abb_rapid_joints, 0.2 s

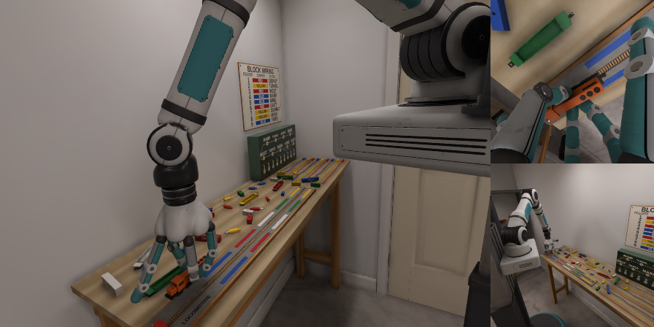R joints -62 48 102 -1 30 -135, 307 467 60, 1 -1 -100, -95 -30 -1, 13, tips 0 -14 147, 102 -33 138, 8 12 147, -8 12 147, -100 -32 140. Torso joints 822. Base. Camera -109 619 370, 78 -57 -24, -60 -79 -9
MoveAbsJ [-62.2,48.4,101.6,-0.9,29.9,-134.7], vmax, fine, tool0;
g_MoveTo 12.9;
Set_thumb [0.0,-14.5,147.1];
Set_index [102.4,-33.3,138.1];
Set_middle [8.4,11.8,147.0];
Set_ring [-8.2,11.7,147.2];
Set_little [-99.7,-32.1,140.1];
Set_torso [821.9];
Set_base [0.0,0.0,0.0];

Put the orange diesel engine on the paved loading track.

MoveAbsJ [-64.7,50.2,99.7,0.5,30.0,-135.9], vmax, fine, tool0;
g_MoveTo 0.2;
Set_thumb [0.0,-8.6,144.3];
Set_index [102.3,-33.3,138.2];
Set_middle [5.9,7.6,144.8];
Set_ring [-5.6,7.3,145.2];
Set_little [-104.1,-33.5,136.3];
Set_base [-0.1,-0.3,0.0];
